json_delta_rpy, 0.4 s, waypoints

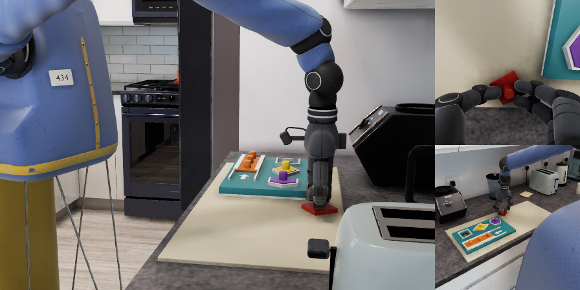R 844 -26 26, -1 5 -100, -31 95 6, 21, tips 0 -22 158, 15 21 160, -15 21 160. Camera 1178 -1111 370, -46 87 -19, 88 47 0

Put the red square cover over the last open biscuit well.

{"arm": {"position": {"x": -0.6, "y": -0.3, "z": -0.9}, "grip": 0.09, "thumb": {"thumb_x": 0.0, "thumb_y": 7.0, "thumb_z": 0.0}, "index": {"index_x": 0.0, "index_y": -5.0, "index_z": 0.0}, "middle": {"middle_x": 0.0, "middle_y": -5.0, "middle_z": 0.0}}}
